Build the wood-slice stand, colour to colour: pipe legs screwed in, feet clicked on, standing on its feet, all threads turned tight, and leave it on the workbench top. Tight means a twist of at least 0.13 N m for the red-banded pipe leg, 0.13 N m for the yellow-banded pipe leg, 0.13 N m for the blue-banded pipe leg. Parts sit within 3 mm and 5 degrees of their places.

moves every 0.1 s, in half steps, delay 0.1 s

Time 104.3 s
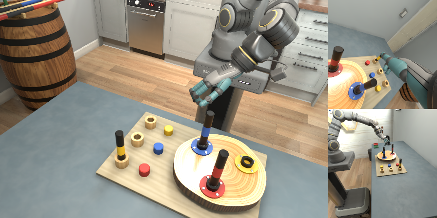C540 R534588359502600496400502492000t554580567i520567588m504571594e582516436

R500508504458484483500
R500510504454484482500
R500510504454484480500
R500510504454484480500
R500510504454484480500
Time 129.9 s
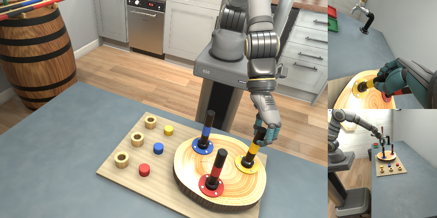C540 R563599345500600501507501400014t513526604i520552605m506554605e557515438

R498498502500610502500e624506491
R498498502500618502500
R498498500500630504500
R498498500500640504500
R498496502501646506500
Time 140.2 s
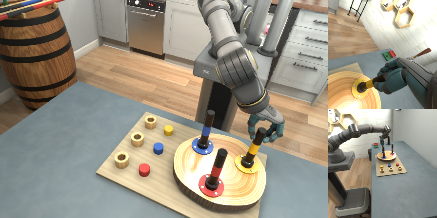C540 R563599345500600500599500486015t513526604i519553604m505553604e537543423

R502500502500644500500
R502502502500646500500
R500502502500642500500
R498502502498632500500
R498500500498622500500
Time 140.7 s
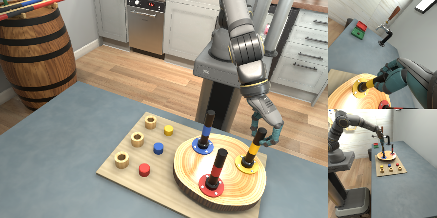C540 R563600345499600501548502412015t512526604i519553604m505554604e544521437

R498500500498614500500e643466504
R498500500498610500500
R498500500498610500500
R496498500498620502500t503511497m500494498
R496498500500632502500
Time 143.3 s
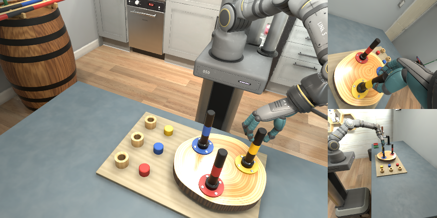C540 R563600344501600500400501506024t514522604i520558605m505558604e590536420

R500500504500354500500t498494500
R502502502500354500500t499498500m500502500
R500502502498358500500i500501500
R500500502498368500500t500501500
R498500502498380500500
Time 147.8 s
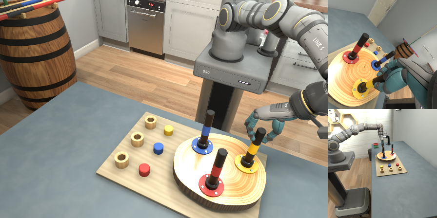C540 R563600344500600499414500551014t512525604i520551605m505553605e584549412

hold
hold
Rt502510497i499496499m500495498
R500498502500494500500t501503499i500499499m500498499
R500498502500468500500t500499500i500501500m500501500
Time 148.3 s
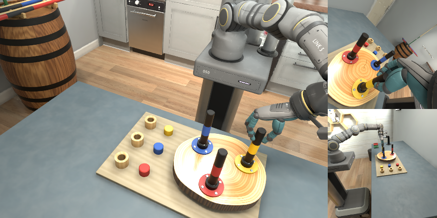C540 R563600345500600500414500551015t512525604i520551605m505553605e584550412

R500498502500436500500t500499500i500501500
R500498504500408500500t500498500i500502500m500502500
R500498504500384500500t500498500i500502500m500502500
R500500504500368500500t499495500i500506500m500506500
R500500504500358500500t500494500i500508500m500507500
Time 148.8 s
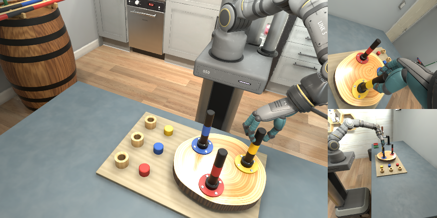C540 R563600344500600500400500503020t513522604i521554605m505556605e590535421

R501502504500356500500
R501502504500354500500i499504500
R502502502500358500500
R500500502500370500500
R498500500500382500500
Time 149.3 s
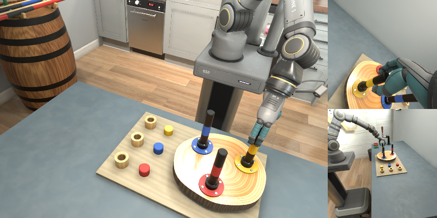C540 R564600345500600501442501418033t512517604i520562605m505562605e583517436

R496498500498392500500
R494498499498394498500
R496496498498394498500
R496494498499384496500
R497492496499372496500
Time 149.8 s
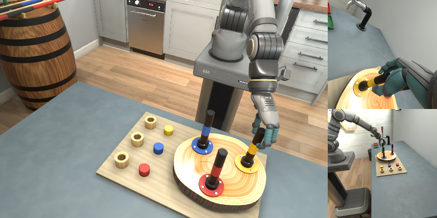C540 R564601346498600502515502401033t512517604i520562605m505562605e559514439

R495490495499362494500
R495490495499358494500t500502500m500499500
R494494497501356494500t500506500i500495500m500493500
R494498499501356494500i500490500m500490500
R494502503500386496500t500505500m500495500
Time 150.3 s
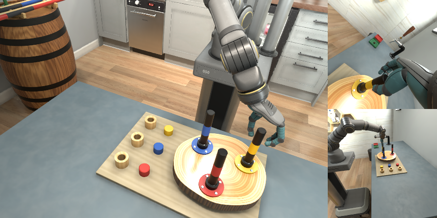C540 R564599345499600500589501454027t513520604i520559605m505559605e535533432

R496502503500430498500t500499500i500496500m500495500
Rt500501500i500501500m500499500
Rt500506499i500500499m500497499
Rt501512497i499497499m500496498
Rt501510497
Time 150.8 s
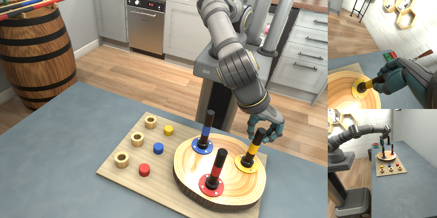C540 R563600345500600500600500493017t513523604i520554604m505553605e538546422

R500498500500532498500t500505499i500499500m500497499
R500498500500574500500t500505499i500499500
R500498502500614500500t500507498i500498499m500496498
R500500502500634500500
R500500504500642500500t502511497i500496499m500495498
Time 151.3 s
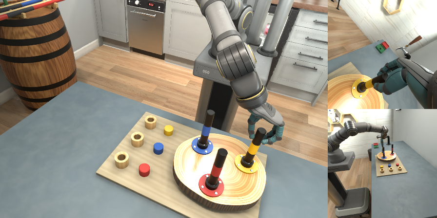C540 R563600345499600500590501456016t512524604i520553604m505552605e534539428

R500502504500642500500t503512497i499495499m500494498
R500502504500636500500t503514496i499495499m499493498
R500500504498626500500i499495499
R500500502498618500500
R500498502498612500500t504512497e645468500
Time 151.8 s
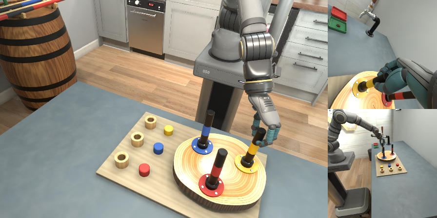C540 R563600345500600501518501402014t511526604i520553605m505553605e550517438

R500498502498612500500
R500498500500616500500i499493498
R500498500500626502500
R500498498500636504500
R500498500499642506500
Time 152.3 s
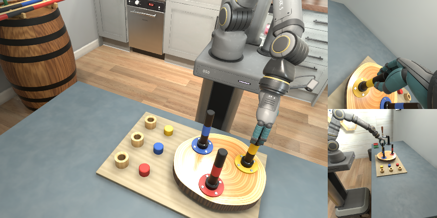C540 R563600345503600501442502419014t513526604i520554605m505553605e576514437

R500498500499620506500
R500498500500578504500
hold
R500498502
Rt507512497
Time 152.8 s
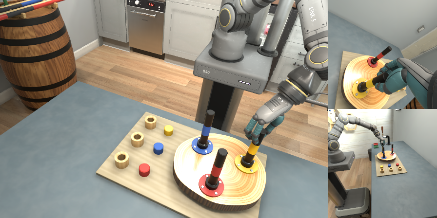C540 R563600345501600500405500468014t509526604i520552605m505552605e588524429

hold
Rt506509498i499495499m500494498
Rt502503499i500498499m500498499
R498496502502502500500t500499500i500501500m500501500
R498484502t500498500m500501500
R498466500t500498500i499502500m500501500
R498446500t500498500i500502500m500502500
R496434500t501495500i500506500m500506500
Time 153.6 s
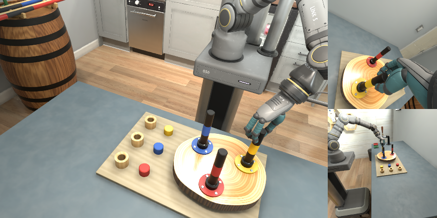C540 R563598345500600501405500469018t509524604i521555605m505554606e588524429

R496438500t502489500i500511500m500511499
R496450500t503484500i500515500m500515499
R498468500
Rt502492500m500507500
Ri499503500
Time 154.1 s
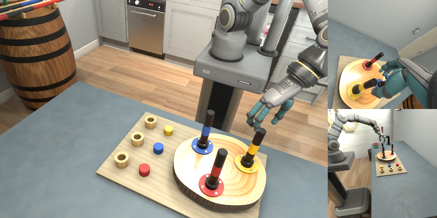C540 R563588345500600500405500469047t511510604i521569605m505569605e586521431

hold
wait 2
Rt504502501i500503500m501501500
Rt526516500i501513498m501510501
Rt543536489i502533489m500524501
Rt542555473i502540481m499542492
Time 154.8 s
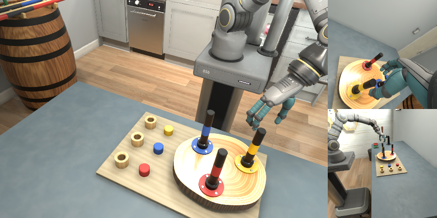C540 R563587345500600500405500469053t520509605i520576605m506574605e586521431

Rt518562462i502533480m498542484
Rt492551465m498532481
Rt484530480i500508492m499516487
Rt489512492i500501499m500506494
Rt496502500i499487508m500493505
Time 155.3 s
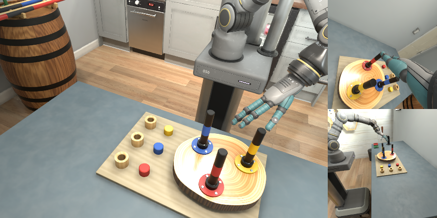C540 R563587345500600500405500469027t553583565i523619583m504626589e586521431

Rt502498502i498465512m500472513
Rt504495504i497456506m500454509
Rt505495503i498464497m500456501
Rt502497502i499482495m500473495
Rt502498501i500492496m500489496
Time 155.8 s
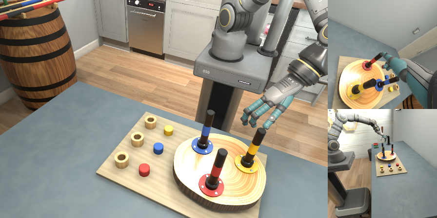C540 R563587345500600500405500469000t552582566i520575592m504583599e586521431

Rm500495497
hold
R498498500496498498500
R498498500491496495500
R498498502481494488500
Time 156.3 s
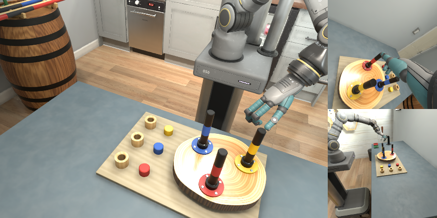C540 R563587345501600500405501469000t554580567i520567588m504571594e586521432

R498498504472492482500
R497498506466488478500
R497498506461486475500
R498500504459486473500
R498500504459486471500
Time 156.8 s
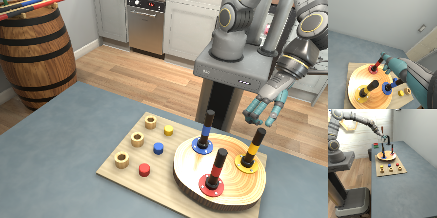C540 R563587344514597480408506462000t554580567i520567588m504571594e583514439

R498500504459486471500
R498502504459486471500
R498504504459486473500
R498506502459486473500
R498508502459486473500
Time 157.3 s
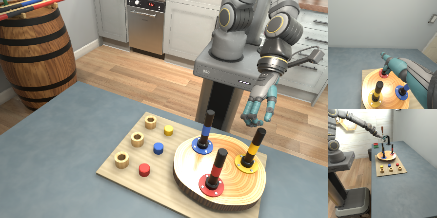C540 R564587344535583457414511451000t554580567i520567588m504571594e578509447

R498510502459486471500
R498512502459486471500
R498514502459486471500e470508482
R500516500459486471500e482514470
R502520500459486471500e487522458
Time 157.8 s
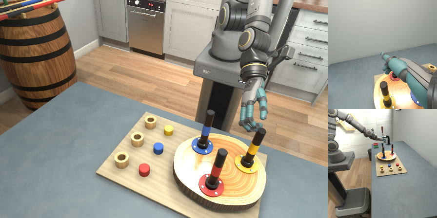C540 R564589344554560441421511440000t554580567i520567588m504571594e571508448

R502522500457486471500
R500524500457486473500
R500522500457486473500
R500524500459486473500
R500524498459486471500
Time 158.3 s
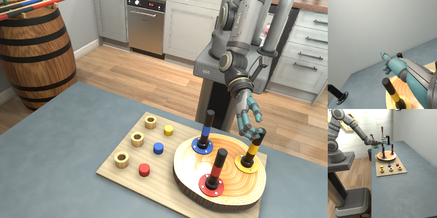C540 R566592344569531434430507429000t554580567i520567588m504571594e568514437

R503524494459486473500
R514524488465488475500
R527522479472492480500
R540518471i499489494m500488493
R542512469491498493500
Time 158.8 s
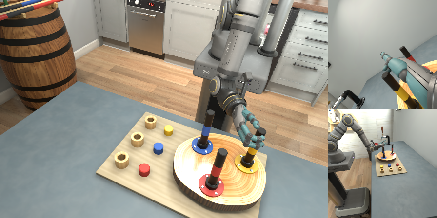C540 R568596341577503436436501423000t554580567i519567588m504570593e563527424

R535508474i500490493m500489493
Ri500492492m500490492
R509500493i500492492m500491491
Ri500493492m500492491
Ri500494492m500494491
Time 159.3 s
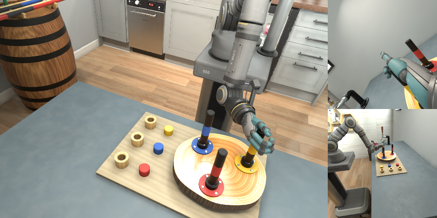C540 R574597338577499437437500423000t554580567i519551576m504552580e565531421

Ri500495491m500494490
Ri500495491m501494490
Ri500495491m500494490
Ri500496491m500495490
Ri500500499m500500499
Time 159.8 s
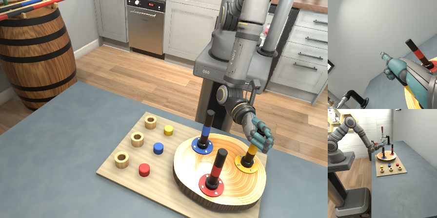C540 R574597337577499437437500423000t554580567i519543563m504543565e565531421

Ri500500499m500500499
Ri500500498m500500498
hold
Ri500499496m500500496
R498500500500502500500m500500496
R496500498500516500500i500499496m500500495
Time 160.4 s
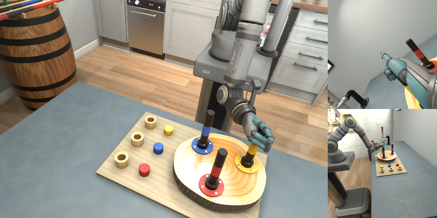C540 R574597337577500437437500423000t554580567i519542561m504542561e565531421

R493500493500532500500i500499496
R489500491500546500500
R487500488500552500500i500500495m500500495e534496500
R485500490500554500500m500500495
R485500492500556500500i500500495m500501494
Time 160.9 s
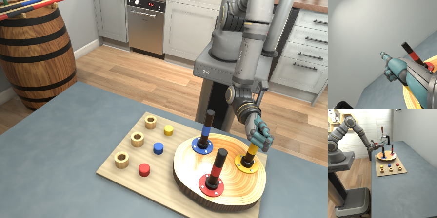C540 R572597335564499423423500436000t554580567i519540559m504540559e568530421

R483500494500556500500i501500494m500501493
R483500494502556500500m500501493
R482500496502556500500i501501493m500501493
R482500498502556500500i500501493m500502493
R482500500500556500500m500502493
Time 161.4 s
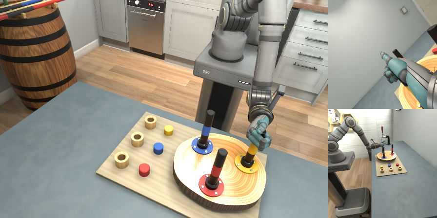C540 R568597332533500406406501467000t555580567i519537557m504536556e574531420

R482500500500558500500i500502493m500502492
R482500502500558500500i500502493
R483502504502556500500m500503492
R489502505502542500500i501502493m500503492
Rm500504492
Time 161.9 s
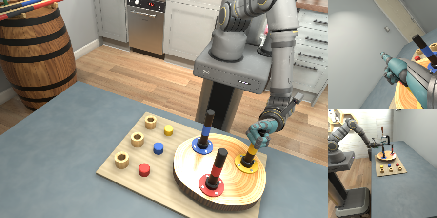C540 R563597331497499400400501503000t555580567i518533554m504533553e578535418

Ri501504494m500504492
hold
hold
R497500506500520502500
R493500507500534502500
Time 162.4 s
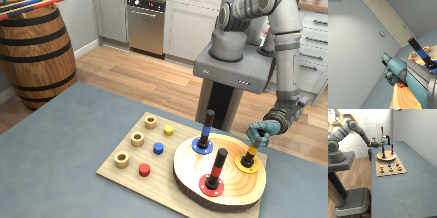C540 R562597331488500401401501512000t556579567i519532552m504532552e578536417

R493502507500534500500
hold
hold
hold
hold
